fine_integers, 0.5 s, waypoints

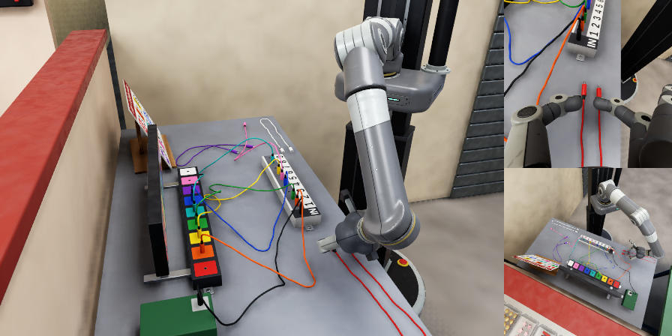R 536 102 860, -51 -50 -70, -78 61 13, 16, tips 0 -21 158, 30 125 157, 0 19 160, -30 125 157. Base. Camera 1370 367 1535, -74 -47 -48, -53 85 -1
53632,10201,85989,10969,-20935,2928,1648,0,-2092,15777,3034,12483,15691,0,1887,16013,-3034,12467,15692,0,0,0

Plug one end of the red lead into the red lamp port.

51461,7406,81329,11116,-21119,2767,1638,0,-2146,15847,3034,12430,15668,0,1877,16020,-3034,12444,15720,-3,-7,0
